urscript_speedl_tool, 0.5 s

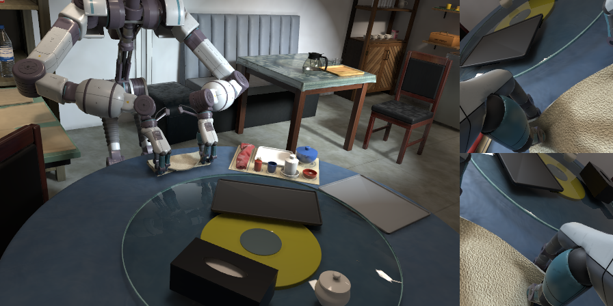R -213 768 1415, -7 99 9, 57 11 -81, 12, tips 21 42 153, 30 74 155, 6 74 154. L -40 766 1529, -6 99 9, -53 -10 84, 0, tips 21 -47 154, 30 -68 156, 6 -67 154. Base. Camera 794, 4 43 90, 100 -9 0

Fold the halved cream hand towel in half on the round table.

speedl(in_tool([0.000, 0.013, -0.003, -0.22, 0.01, 0.00]), a=5) # right
rq_move(199) # right
set_thumb([0.000, -0.015, -0.001]) # right
set_index([0.000, 0.007, -0.001]) # right
set_middle([0.000, 0.010, 0.000]) # right
speedl(in_tool([-0.001, -0.012, -0.003, 0.21, -0.01, 0.00]), a=5) # left
rq_move(234) # left
set_thumb([0.001, 0.016, -0.002]) # left
set_index([-0.001, -0.010, -0.005]) # left
set_middle([0.000, -0.012, 0.000]) # left
set_base([0.000, 0.000, 0.000])
